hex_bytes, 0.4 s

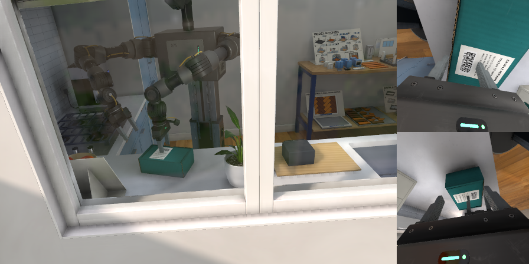R -389 597 1292, 40 91 -13, 31 0 95, 91. L -233 682 1285, 2 100 7, -32 8 -94, 64. Base. Camera 779, -4 43 90, 100 9 0

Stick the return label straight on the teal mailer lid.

8008008008008008002BA8037FC7887AA8048006B0800800800
